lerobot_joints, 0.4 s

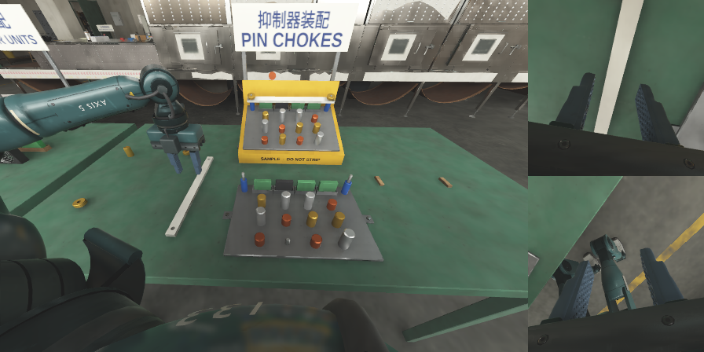R joints 138 70 -105 113 -63 112 63, 341 -331 1054, 0 0 -100, -30 -96 0, 50. L joints 120 78 -109 115 -81 97 56, 377 368 925, 1 2 -100, 33 -94 -1, 43. Torso joints 280. Base. Head 23 40. Camera 108 33 1218, 71 30 -64, 39 -92 0
{"right_j1.pos": 137.8, "right_j2.pos": 70.3, "right_j3.pos": -104.7, "right_j4.pos": 112.8, "right_j5.pos": -62.8, "right_j6.pos": 111.9, "right_j7.pos": 62.8, "right_grip.pos": 45, "left_j1.pos": 120.1, "left_j2.pos": 77.7, "left_j3.pos": -108.6, "left_j4.pos": 115.0, "left_j5.pos": -80.7, "left_j6.pos": 97.5, "left_j7.pos": 56.1, "left_grip.pos": 39, "t1.pos": 280.3, "forward.pos": 0.0, "left.pos": 0.0, "turn_left.pos": 0.0, "pan.pos": 22.8, "tilt.pos": 40.1}

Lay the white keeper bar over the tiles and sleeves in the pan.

{"right_j1.pos": 137.8, "right_j2.pos": 70.3, "right_j3.pos": -104.8, "right_j4.pos": 112.8, "right_j5.pos": -62.8, "right_j6.pos": 111.9, "right_j7.pos": 62.8, "right_grip.pos": 45, "left_j1.pos": 114.6, "left_j2.pos": 78.6, "left_j3.pos": -110.6, "left_j4.pos": 115.0, "left_j5.pos": -83.8, "left_j6.pos": 91.2, "left_j7.pos": 54.9, "left_grip.pos": 33, "t1.pos": 280.3, "forward.pos": 0.1, "left.pos": -0.1, "turn_left.pos": 0.0, "pan.pos": 22.8, "tilt.pos": 40.1}
